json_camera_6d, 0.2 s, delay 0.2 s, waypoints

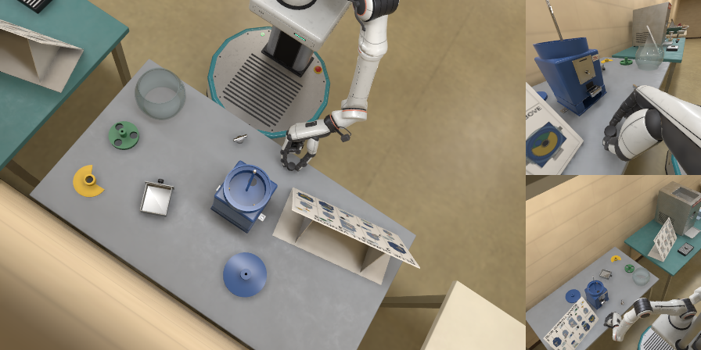R 106 -39 1593, -28 80 53, -96 -29 -6, 11, tips 21 44 176, 22 89 178, 9 64 89, -14 60 80, -31 60 72. Base. Camera 2263, 14 -28 -95
{"arm": {"position": [0.106, -0.039, 1.593], "rotation": [-0.105, 0.527, -0.844, -0.956, -0.288, -0.061], "gripper": 0.011, "thumb": [0.021, 0.044, 0.176], "index": [0.022, 0.089, 0.178], "middle": [0.009, 0.064, 0.089], "ring": [-0.014, 0.060, 0.080], "little": [-0.031, 0.060, 0.072]}, "base": [0.000, 0.000, 0.000]}

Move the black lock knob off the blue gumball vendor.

{"arm": {"position": [0.105, -0.039, 1.597], "rotation": [-0.104, 0.528, -0.843, -0.958, -0.280, -0.057], "gripper": 0.009, "thumb": [0.022, 0.043, 0.176], "index": [0.022, 0.090, 0.178], "middle": [0.009, 0.064, 0.090], "ring": [-0.014, 0.059, 0.080], "little": [-0.030, 0.059, 0.073]}, "base": [0.000, 0.000, 0.000]}
